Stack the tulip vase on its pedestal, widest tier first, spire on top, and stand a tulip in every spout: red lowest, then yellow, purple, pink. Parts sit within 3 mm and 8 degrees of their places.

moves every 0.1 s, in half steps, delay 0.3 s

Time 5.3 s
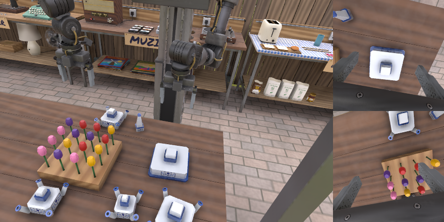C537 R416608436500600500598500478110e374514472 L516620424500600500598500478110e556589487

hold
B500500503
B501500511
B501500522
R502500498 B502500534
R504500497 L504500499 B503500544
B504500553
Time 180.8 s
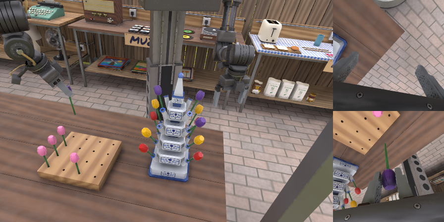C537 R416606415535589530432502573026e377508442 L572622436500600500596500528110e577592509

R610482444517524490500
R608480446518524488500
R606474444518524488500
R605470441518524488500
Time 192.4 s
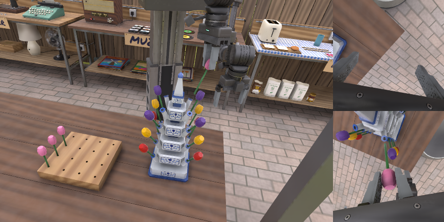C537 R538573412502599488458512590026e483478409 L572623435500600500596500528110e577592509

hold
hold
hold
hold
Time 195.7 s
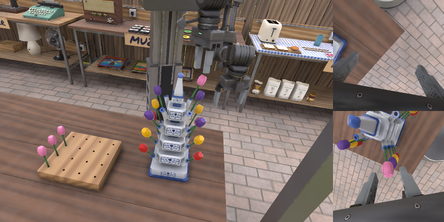C537 R532572411501599488458511590043e478477408 L572623435500600500596500528110e577592509

R398558492517510490500e370550489
R400554495518512488500
R400548495516514486500
R396544492516516486500
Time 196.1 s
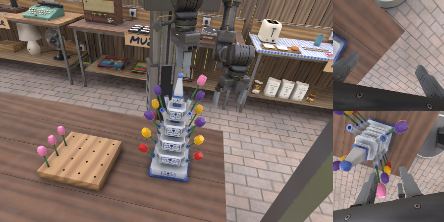C537 R514577412506600500464502593043e456482404 L572622435500600500596500528110e577592509

R392544490514516486500
R392544490510518485500e371534545
R396542490508518487500e378532552 Le500496502
R396540490504518488500e385530559
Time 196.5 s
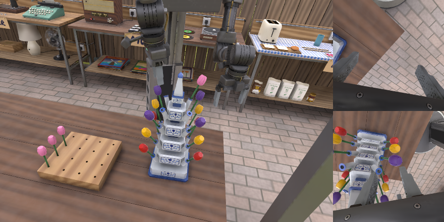C537 R492588411517598511473494596043e421495408 L572622435500600500596500528110e577593509

R396540492504518488500e393532564
R394536490502520488500
R392540490499520490500
R392542492497518492500
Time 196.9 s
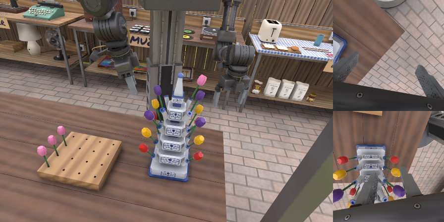C537 R473596409526596513483491598043e404500416 L572623435500600500596500528110e577592509

R392540492495518491500
R392540492495518493500
R394540492493518493500
R394542492493516495500
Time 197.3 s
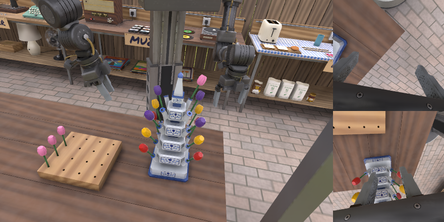C537 R452604408535593509495492600043e386504431 L572622435500600500596500528110e577592509

R392540494491516495500
R390542491491518495500
R394546492491518495500
R404556493493516495500
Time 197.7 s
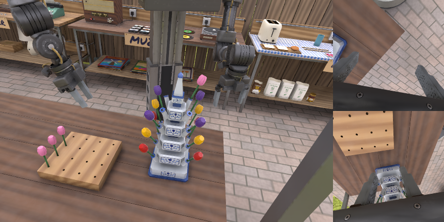C537 R431612406540592501507496600043e375508444 L572622435500600500596500528110e577592509

R424570494494512497500
R446582493496508497500
R473578494
R490560497498502500500
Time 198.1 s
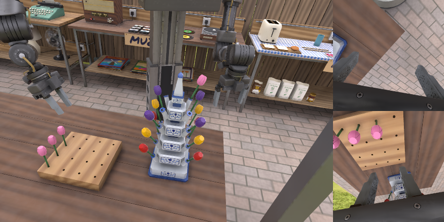C537 R411621405543590491518501598043e370510452 L572622436500600500596500528110e577592509

R500534498
R502512502
hold
hold
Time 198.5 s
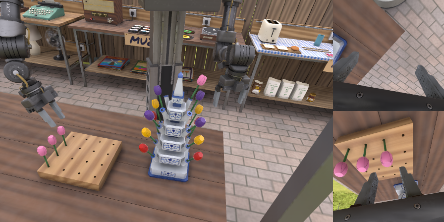C537 R403636404544589488522502598043e375518447 L572623435500600500596500528110e577592509

hold
R500524498
R502548498
R504556501
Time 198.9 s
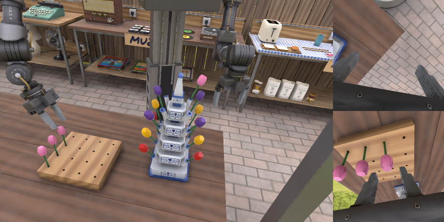C537 R403637404544589488522503598043e375519447 L572622436500600500596500528110e577592509

R502544498
R500526498
hold
hold
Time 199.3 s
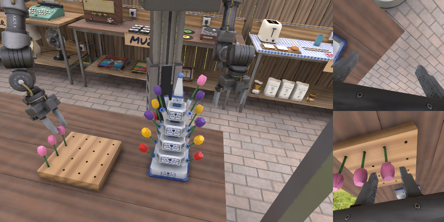C537 R404645404544589488522503598043e378525444 L572622435500600500596500528110e577592509

R500498502500500500479
hold
R500500500
hold
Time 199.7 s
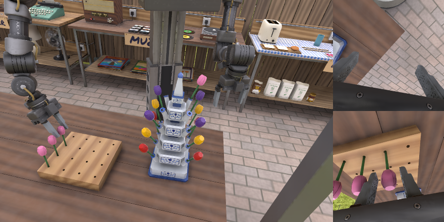C537 R404648404544589488522503598043e380528444 L572622435500600500596500528110e577592509

hold
hold
hold
hold
R500496500
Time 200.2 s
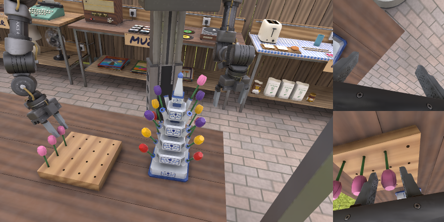C537 R404648404544589488522503598037e380528444 L572622435500600500596500528110e577592509

R500478502
R500456502500500500494
R500430502
R500410502
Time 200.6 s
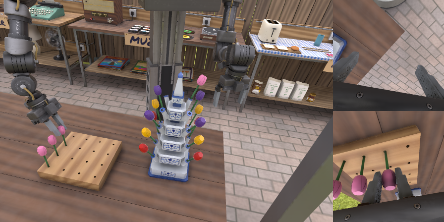C537 R404647404544589488522503598026e379527444 L572623435500600500596500528110e577592509

R504392503502500500500
R510386499
R525386493506502503500
R538392485509502505500
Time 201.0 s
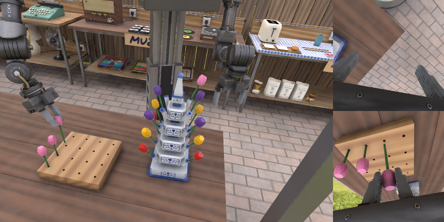C537 R403633404543589487522503597026e374518448 L572623435500600500596500528110e577592509

R560404476515502506500
R577422468521502509500
R594444460523504511500
R603460455525506511500e564490400
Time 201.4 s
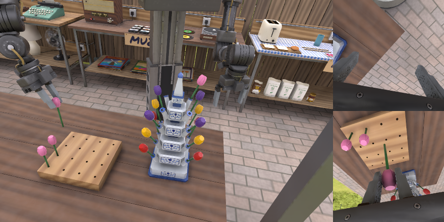C537 R408611403541591490523500597026e368508456 L572622436500600500596500528110e577592509

R607470456525506511500
R609470456523506511500
R608470462521506511500
R608466464519506511500
